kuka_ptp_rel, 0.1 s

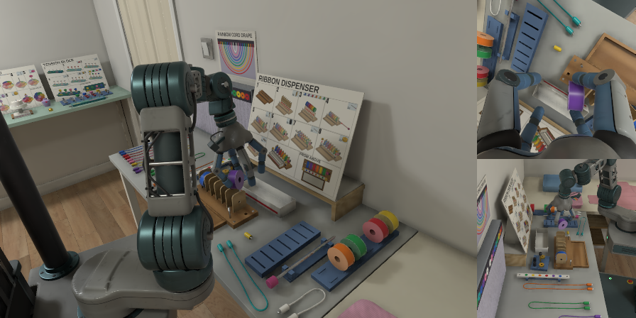R joints 31 -94 16 96 42 70 -63, 455 166 149, 15 -21 -97, 9 98 -20, 84, tips 0 -51 157, 52 0 157, 0 52 157, -49 0 157. Torso joints 496. Base. Camera 157 -544 605, 33 82 -46, 91 -41 -9

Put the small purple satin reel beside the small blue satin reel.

PTP_REL {A1 -7.52, A2 4.62, A3 1.70, A4 -2.80, A5 6.88, A6 2.41, A7 1.16}
GRIP(81.7)
